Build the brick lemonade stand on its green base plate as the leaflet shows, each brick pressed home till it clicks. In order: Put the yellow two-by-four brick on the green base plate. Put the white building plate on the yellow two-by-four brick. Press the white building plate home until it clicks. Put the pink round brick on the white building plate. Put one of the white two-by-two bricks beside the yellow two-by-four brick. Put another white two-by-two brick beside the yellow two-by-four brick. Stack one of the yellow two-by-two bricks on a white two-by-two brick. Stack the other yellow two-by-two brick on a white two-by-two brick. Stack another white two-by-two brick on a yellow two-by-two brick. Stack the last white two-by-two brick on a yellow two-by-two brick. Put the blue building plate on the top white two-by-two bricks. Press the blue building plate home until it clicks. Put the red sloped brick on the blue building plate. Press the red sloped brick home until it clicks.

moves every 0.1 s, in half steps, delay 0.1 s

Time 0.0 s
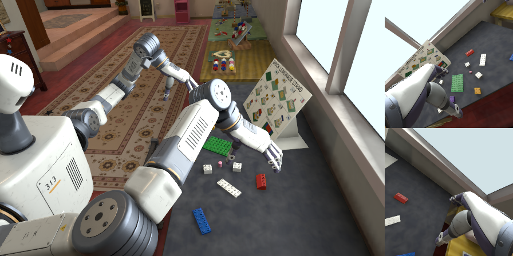C535 R540616373500600500599500490096t515488623i521606624m504606625r487607622l472604602e475585304 L489614462500600500401500511096t515512623i521394624m504394625r487393622l472396602e420620508

hold
R500496500 L500498500
R500490500e500490500 L500490500e500490500
R500478500e500478500 L500478500e500478500
R500466500e500464500 L500464500e500466500
R500456500e500456500 L500456500e500456500
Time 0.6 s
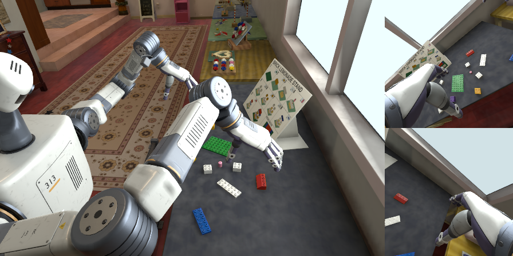C535 R540614373500600500599500490096t515488623i521606624m504606625r487607622l472604602e475584304 L489612462500600500401500511096t515512623i521394624m504394625r487393622l472396602e420617508

R500446500e498450501 L500446500e498444501
R498444501e499450503 L500446500e498442501
R498446501e499450503 L500446500e498446501
R500452500e500452500 L500452500e500452500
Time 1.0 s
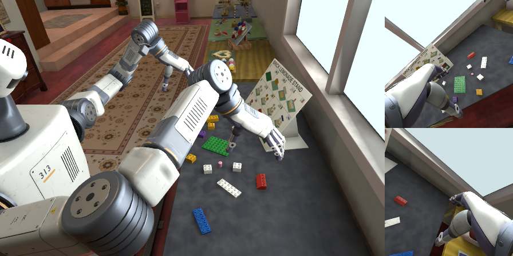C535 R540604373500600500599500490096t515488623i521606624m504606625r487607622l472604602e475574305 L489602462500600500401500511096t515512623i521394624m504394625r487393622l472396602e420607508

R502454499e500452500 L500452500e500454500
R502458499e502456499 L500458500e500458500
R500452500e500452500 L500452500e500452500
R500454500e500454500 L500454500e500454500
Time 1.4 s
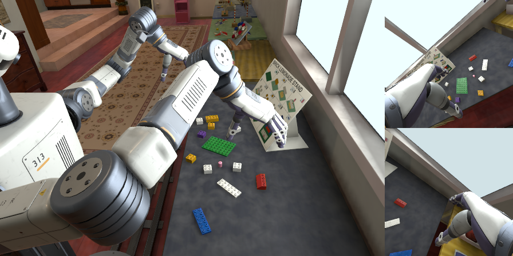C535 R540594373500600500599500490096t515488623i521606624m504606625r487607622l472604602e475565305 L489592462500600500401500511096t515512623i521394624m504394625r487393622l472396602e420598508

R500456500e500456500 L500456500e502456499
R500456500e500456500 L500456500e500458500
R500452500e500454500 L500454500e500454500
R500452500e500452500 L500452500e500452500
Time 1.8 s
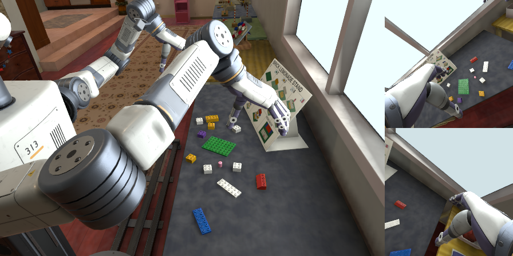C535 R540585373500600500599500490096t515488623i521606624m504606625r487607622l472604602e475556305 L489583462500600500401500511096t515512623i521394624m504394625r487393622l472396602e420589508

R498454501e500454500 L500454500e500454500
R500456500e500454500 L500456500e500456500
R500456500e500456500 L500456500e500456500
R500456500e500454500 L500456500e500456500
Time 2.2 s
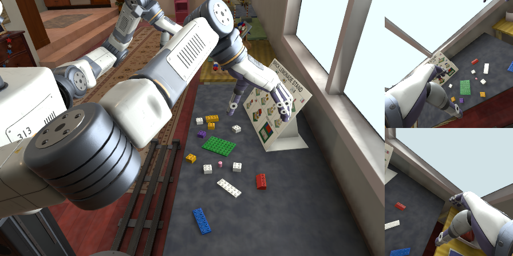C535 R539576373500600500599500490096t515488623i521606624m504606625r487607622l472604602e475547305 L489574462500600500401500511096t515512623i521394624m504394625r487393622l472396602e420580508

R500456500e500456500 L500456500e500456500
R500458500e500456500 L500458500e500458500
R500458500e502458499 L500460500e500460500
R500464500e502460496 L500464500e502468499
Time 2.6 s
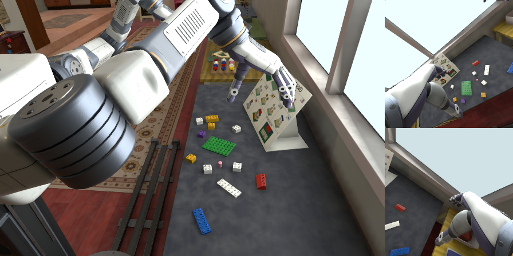C535 R539567373500600500599500490096t515488623i521606624m504606625r487607622l472604602e475538305 L489566462500600500401500511096t515512623i521394624m504394625r487393622l472396602e420571508

R500474500e502468496 L500474500e502478499
R500488500 L500486500
hold
hold
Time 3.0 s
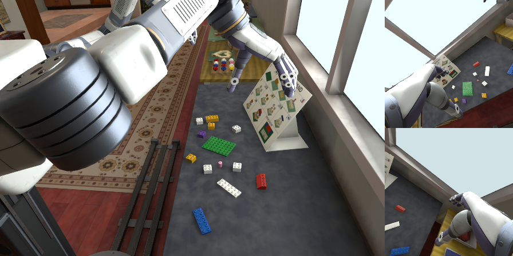C535 R539562373500600500599500490096t515488623i521606624m504606625r487607622l472604602e475532304 L489560462500600500401500511096t515512623i521394624m504394625r487393622l472396602e420566508

hold
hold
hold
B500505497
B500516491
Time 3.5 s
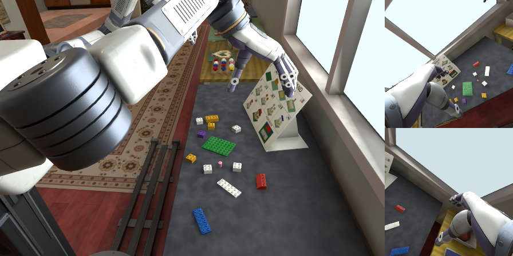C535 R539562373500600500599500490096t515488623i521606624m504606625r487607622l472604602e475532304 L489560462500600500401500511096t515512623i521394624m504394625r487393622l472396602e420566508

B500531483
B499544475
B498554469
B498560466
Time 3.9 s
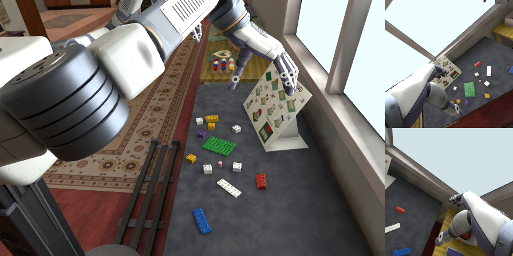C535 R540562376500600501599500485096t515488623i521606624m504606625r487607622l472604602e473532311 L494560467500600501401500515096t515512623i521394624m504394625r487393622l472396602e428566518

B496562465
B494558467
B494551470
B494540476
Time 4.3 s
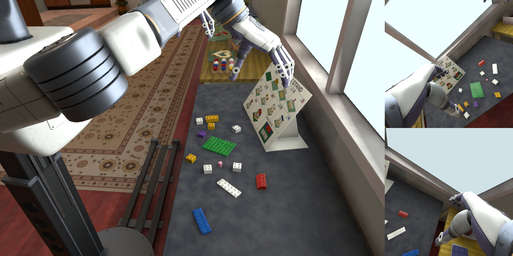C535 R542562388500600500597500475096t515488623i521606624m504606625r487607622l472604602e468532328 L505560483500600500403500525096t515512623i521394624m504394625r487393622l472396602e444566538

B495528483
B497513492
hold
hold
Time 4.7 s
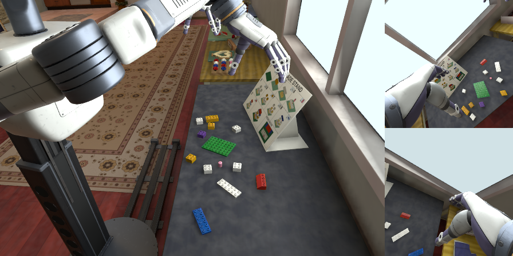C535 R542562393500600500595500470096t515488623i521606624m504606625r487607622l472604602e465532337 L510560490500600500405500530096t515512623i521394624m504394625r487393622l472396602e452566548

hold
hold
hold
hold
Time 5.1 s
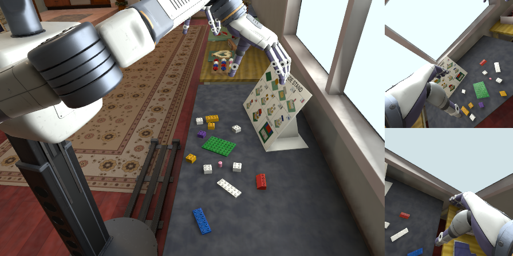C535 R542562391500600500595500470096t515488623i521606624m504606625r487607622l472604602e465532337 L510560488500600500405500530096t515512623i521394624m504394625r487393622l472396602e452566548

hold
hold
R501500497
hold
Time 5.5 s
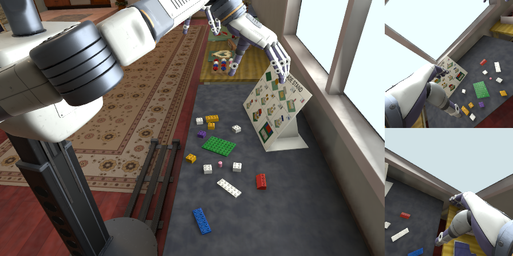C535 R542562392500600500595500470096t515488623i521606624m504606625r487607622l472604602e465532337 L510560489500600500405500530096t515512623i521394624m504394625r487393622l472396602e452566548

hold
hold
Li501500500r500513502l500503502
Li502500500m501500500r501546492l502524507
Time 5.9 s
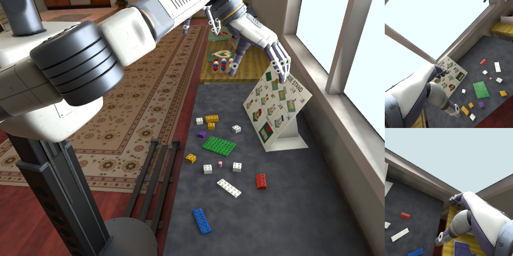C535 R542562392500600500595500470096t515488623i521606624m504606625r487607622l472604602e465532337 L510560489500600500405500530096t515512623i521394624m504394625r487393622l472396602e452566548

Lm502500500r502561468l506556494
Li502500500r502550450l507561465
Lr501521456l504539454
Lr501504475l502510464
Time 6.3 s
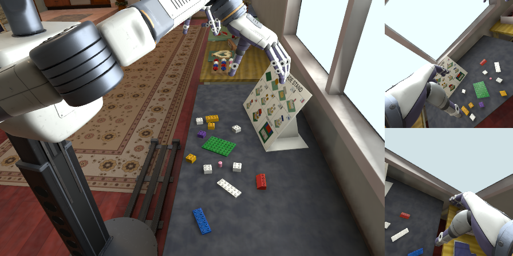C535 R542562392500600500595500470096t515488623i521606624m504606625r487607622l472604602e465532337 L510560489500600500405500530096t515512623i523395624m505394625r488449603l476438605e452566548

Ll500499488
Lt500498501i500503501m500502500r501500496l501499495
L501514506500502500500t500488501i500515501m500512500
L505536516500506500500
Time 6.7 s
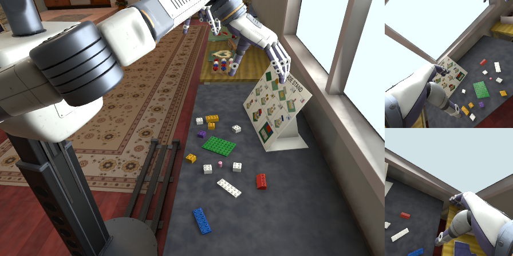C535 R542562392500600500595500470096t515488623i521606624m504606625r487607622l472604602e465532337 L510560489500600500405500530096t515512623i524395625m506394625r490460567l479461562e452566548

L509570530500514500500t500487501i500511500m500512500
L511600540500522500500t500488500i500510500m500512500e482630474
L512620547500530500500t500487500i500511500m500512500e457632472
L510624548501534502500t500489500i500511500m500512500e436602480
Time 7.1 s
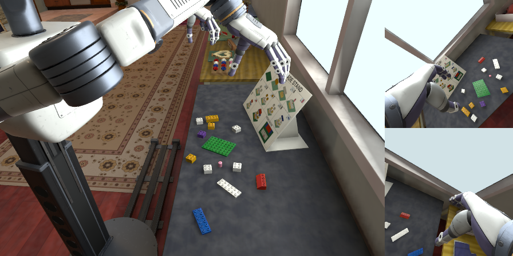C535 R542562392500600500595500470096t515488623i521606624m504606625r487607622l472604602e465532337 L512572494500600500408500539071t515496625i524412626m506409625r490460566l479461560e451584545

L510624548500536500500i500502500m500503500l500500499e434586480
L510624548502538499500t500501500i500502500m500501500
L511626549502540499500t500498500i500501500m500503500
L513624548502542499500t501486498i499509499m500509498r500500499l500499499
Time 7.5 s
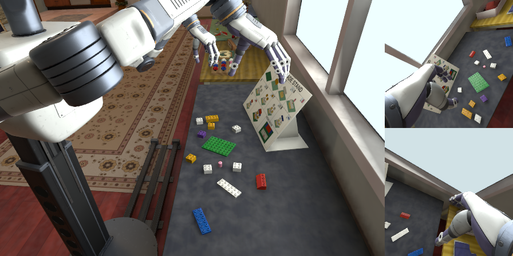C535 R542562392500600500595500470096t515488623i521606624m504606625r487607622l472604602e465532337 L514596503500600499419500559052t515486625i524420626m506418625r490460566l479461560e439602540

L513626548500544500500t500499500i500501500m500501500
L513624548500544500500t499500500m501500500r499500500l500500501
L512624547502542499500r500500501l500500501
L512626547502542499500t500501500i500499500
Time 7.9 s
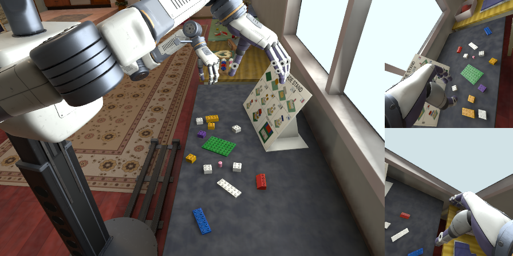C535 R542562392500600500595500470096t515488623i521606624m504606625r487607622l472604602e465532337 L516618512500600499437500577042t516481624i523425625m506423625r490460565l479461559e433610536

L512624547502542499500
L513622548502540499500
L513622548502536499500
L512622547499534498500
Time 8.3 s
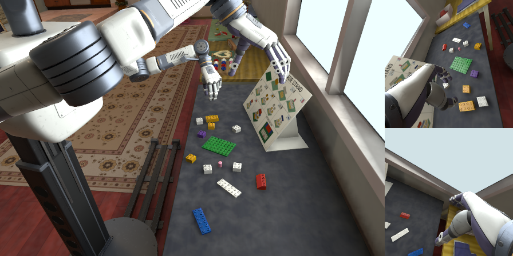C535 R542562392500600500595500470096t515488623i521606624m504606625r487607622l472604602e465532337 L519645522499600500464500593046t515484624i524423626m507422625r490460566l478461560e435612535

L509610541499528498500
L508594535502522499500
L506568522502512499500
L503544512502506499500
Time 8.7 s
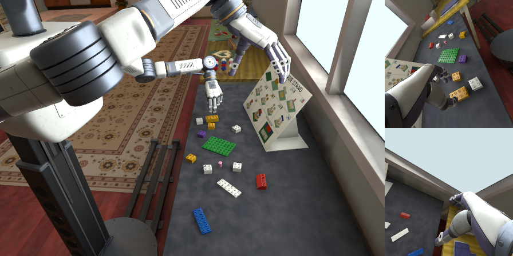C535 R542562392500600500595500470096t515488623i521606624m504606625r487607622l472604602e465532337 L521667530500600499483501598046t515484624i524423626m507422625r490460566l478461560e444612532

L500524504
hold
hold
hold
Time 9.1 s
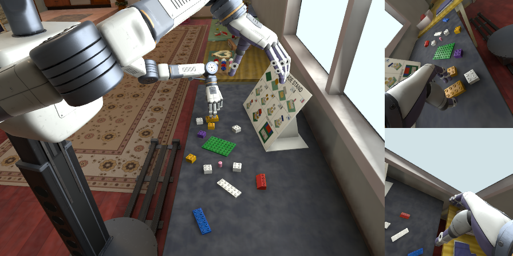C535 R542562392500600500595500470096t515488623i521606624m504606625r487607622l472604602e465532337 L521674532500600500485500599046t515484624i524423626m507422625r490460566l478461560e447613531

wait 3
L503514501t500495500i500505500m500505500
L504528500
L506534499t500495500i500506500
L503526498500502500500t500496500i500506500m500505500
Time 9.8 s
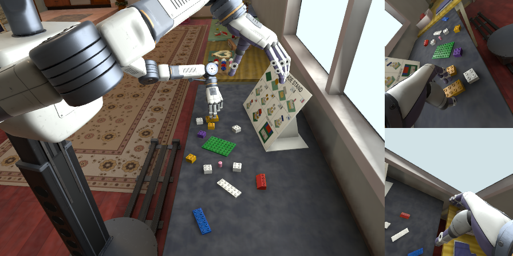C535 R542562392500600500595500470096t515488623i521606624m504606625r487607622l472604602e465532337 L521676532500600500485500599039t515480624i524426626m507426625r490460566l478461560e448613530

L502516499t500496500i500506500
Lt500496500i500506500m500505500
Lt500496500i500506500m500505500
Lt500501500i500501500m500505500
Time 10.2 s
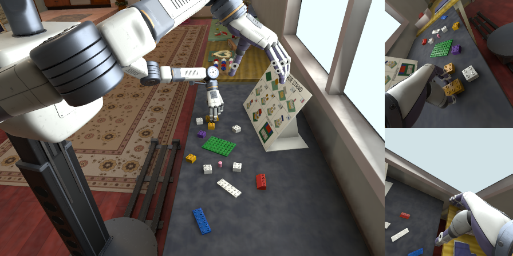C535 R542562392500600500595500470096t515488623i521606624m504606625r487607622l472604602e465532337 L522680531500600500486500599030t515477625i524432626m507431625r490460566l478461560e450614528

Lt500498499i500503499m499500500
Lt501483496i499509498m499505498r500500498l501500499
Lt503468489i498515495m499512495r500500497l501500497
L499488498t504460483i497520492m499517492
